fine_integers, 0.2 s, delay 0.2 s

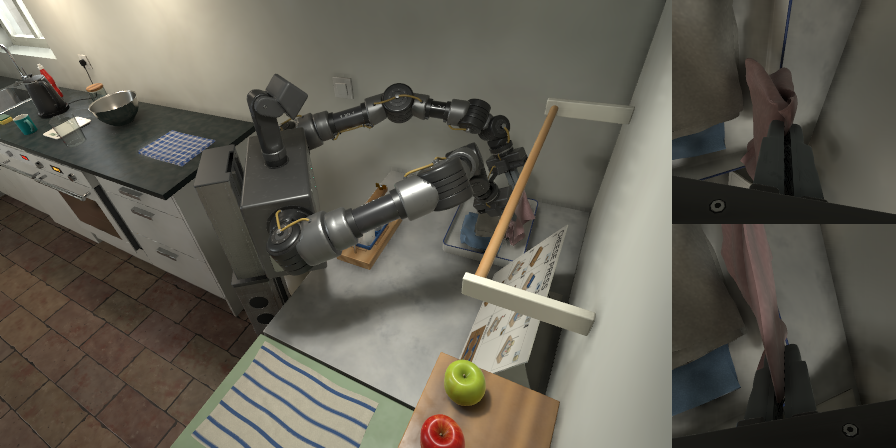R 707 -75 146, 60 -3 -80, 66 -54 52, 4. L 769 26 171, 29 -45 -85, 66 -55 51, 3. Base. Camera 194 -965 1026, -1 75 -66, 98 -11 -14
70657,-7544,14567,23804,12844,7763,390,76895,2561,17055,23611,10502,1154,287,0,0,0

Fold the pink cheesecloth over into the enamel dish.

69290,-6807,11288,23655,12813,7851,312,75713,3479,13728,23503,10474,1320,325,-1,0,2
